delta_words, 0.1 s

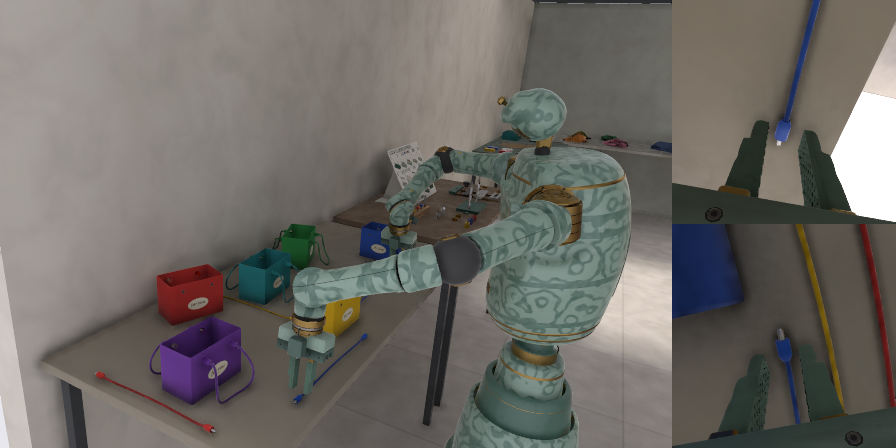R 251 655 1602, 8 99 13, 88 -1 -48, 26. L -34 652 898, -7 99 -15, 88 -1 -48, 26. Base. Camera 688, 2 31 95, 100 -6 0

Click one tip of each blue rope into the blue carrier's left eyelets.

R right 1 down 19 near 1 tipaway 0 L down 19 away 1 tipleft 1
